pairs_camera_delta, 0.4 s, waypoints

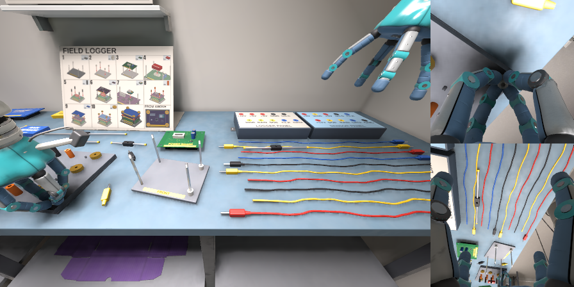R 303 -119 284, -18 83 53, -54 36 -76, 126, tips 0 -73 123, 72 0 123, 0 72 123, -72 0 123. L -312 104 273, 0 83 56, 97 13 -19, 7, tips 0 11 122, 10 0 122, 0 -9 122, -10 0 122. Base. Head 0 34. Camera 268, 0 -82 -57

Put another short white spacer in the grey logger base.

R: index index_x=+0 index_y=+0 index_z=+0 ring ring_x=+0 ring_y=+0 ring_z=+0 | L: position x=+0 y=-27 z=-18 grip=-7 thumb thumb_x=+0 thumb_y=-8 thumb_z=-4 index index_x=-12 index_y=+0 index_z=-7 middle middle_x=+0 middle_y=+11 middle_z=-6 ring ring_x=+12 ring_y=+0 ring_z=-7 | base forward=+0 left=+0 turn_left=+0.0
